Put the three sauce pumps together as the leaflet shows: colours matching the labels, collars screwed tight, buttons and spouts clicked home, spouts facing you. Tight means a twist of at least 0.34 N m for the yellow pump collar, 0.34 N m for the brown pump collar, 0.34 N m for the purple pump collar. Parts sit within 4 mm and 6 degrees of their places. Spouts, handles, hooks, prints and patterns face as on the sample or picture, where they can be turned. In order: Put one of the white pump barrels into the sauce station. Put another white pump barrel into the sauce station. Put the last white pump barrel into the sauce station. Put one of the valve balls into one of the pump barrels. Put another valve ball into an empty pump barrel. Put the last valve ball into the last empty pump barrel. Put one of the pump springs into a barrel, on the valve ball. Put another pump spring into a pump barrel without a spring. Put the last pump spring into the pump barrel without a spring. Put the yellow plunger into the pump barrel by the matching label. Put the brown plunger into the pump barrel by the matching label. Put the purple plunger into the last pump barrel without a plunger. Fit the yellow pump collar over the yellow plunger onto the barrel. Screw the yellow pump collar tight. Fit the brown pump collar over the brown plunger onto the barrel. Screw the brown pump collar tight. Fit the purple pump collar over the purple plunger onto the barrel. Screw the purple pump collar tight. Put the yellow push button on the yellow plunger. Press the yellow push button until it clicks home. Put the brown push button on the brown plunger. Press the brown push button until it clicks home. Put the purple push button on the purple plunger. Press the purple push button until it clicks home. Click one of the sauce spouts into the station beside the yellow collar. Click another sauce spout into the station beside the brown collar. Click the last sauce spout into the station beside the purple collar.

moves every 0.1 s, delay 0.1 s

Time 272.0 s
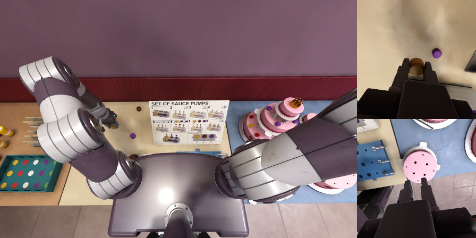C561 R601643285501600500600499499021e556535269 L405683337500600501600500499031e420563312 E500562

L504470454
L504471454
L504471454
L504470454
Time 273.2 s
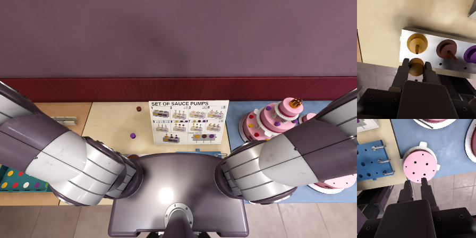C561 R601644285501600500600499499021e555536269 L409658291500600500600500499031e434538276 E500562

hold
hold
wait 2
L499500501
hold
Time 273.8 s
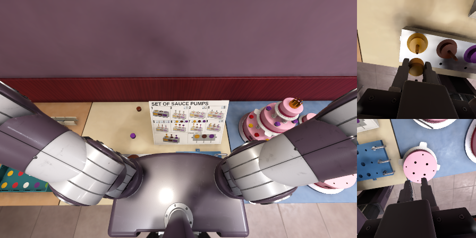C561 R601644285501600500600499499021e555536269 L408658291500600500600500499031e433538276 E500562

hold
hold
L501507501
L501515502
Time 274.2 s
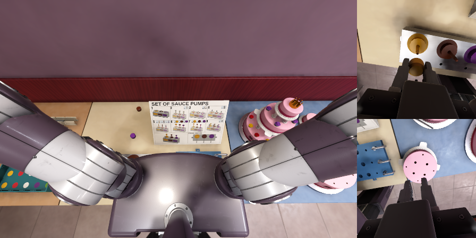C561 R601644285501600500600499499021e555536269 L408659292500600500600500499031e432539277 E500562

L501520503
L500521502
L500518501
L500515500
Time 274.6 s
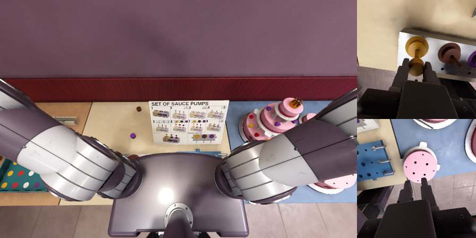C561 R601644285501600500600499499021e555536269 L409668292501600500600499499031e425544282 E500562

L501511500
L501508499
L500504500
hold
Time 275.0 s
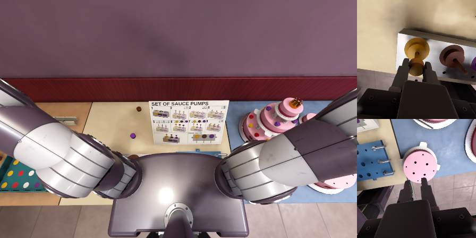C561 R601644285501600500600499499021e555536269 L409672292500600500600500499031e422547284 E500562

hold
hold
L500504500
L500508500
L500509500
